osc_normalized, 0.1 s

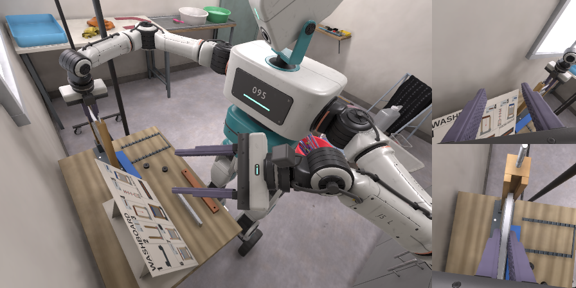R 486 -487 271, -3 -27 -96, -100 9 0, 13. L 479 67 499, 52 -77 -38, -56 -64 52, 62. Base. Camera 632 261 832, -55 -44 -71, -71 69 13

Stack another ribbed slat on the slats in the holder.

[0.000, 0.000, -0.030, 0.000, 0.000, 0.000, 0.99, 0.000, 0.000, 0.000, 0.000, 0.000, 0.000, 0.03, 0.000, 0.000, 0.000]
